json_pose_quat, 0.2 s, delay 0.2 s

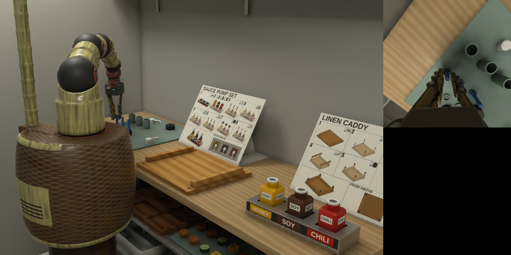R 713 517 66, 5 2 -100, 46 -89 1, 20. Base. Camera -937 -1148 664, 78 56 -28, 58 -82 0
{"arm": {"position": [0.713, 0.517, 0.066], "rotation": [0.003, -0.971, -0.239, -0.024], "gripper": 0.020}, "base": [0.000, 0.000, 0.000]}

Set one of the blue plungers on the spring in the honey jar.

{"arm": {"gripper": 0.007}}
